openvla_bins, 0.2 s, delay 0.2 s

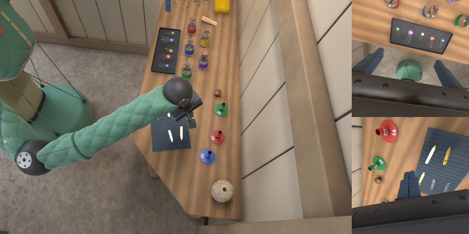R 53 -7 847, 22 32 92, -82 57 0, 0. L -26 -505 951, -5 45 89, -11 89 -45, 110. Camera 880, 5 -45 -89

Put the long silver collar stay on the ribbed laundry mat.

108 142 130 152 123 141 0 128 128 128 128 128 128 255
